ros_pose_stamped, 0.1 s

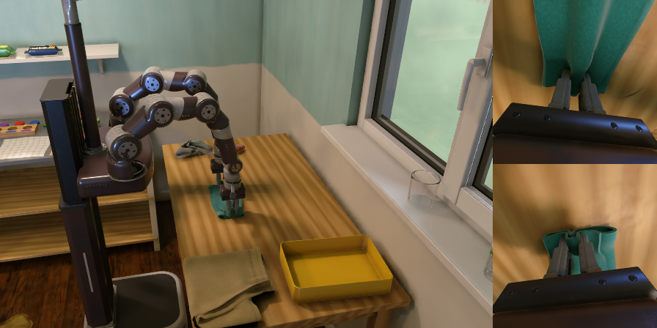R 446 -104 23, -1 0 -100, -100 0 1, 18. L 444 113 23, -1 -1 -100, -100 -1 1, 18. Base. Camera 145 -1558 1074, 21 85 -49, 97 -23 1
right_pose: {position: {x: 0.4456, y: -0.1040, z: 0.0232}, orientation: {x: 0.707, y: -0.707, z: -0.004, w: 0.001}}
right_gripper: {position: 0.0182}
left_pose: {position: {x: 0.4435, y: 0.1129, z: 0.0230}, orientation: {x: 0.709, y: -0.705, z: 0.000, w: 0.006}}
left_gripper: {position: 0.0182}
base: {forward: 0.0000, left: 0.0000, turn_left: 0.000}

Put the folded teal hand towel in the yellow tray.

right_pose: {position: {x: 0.4456, y: -0.1039, z: 0.0279}, orientation: {x: 0.707, y: -0.707, z: -0.004, w: 0.002}}
right_gripper: {position: 0.0105}
left_pose: {position: {x: 0.4450, y: 0.1126, z: 0.0277}, orientation: {x: 0.707, y: -0.707, z: -0.002, w: 0.004}}
left_gripper: {position: 0.0097}
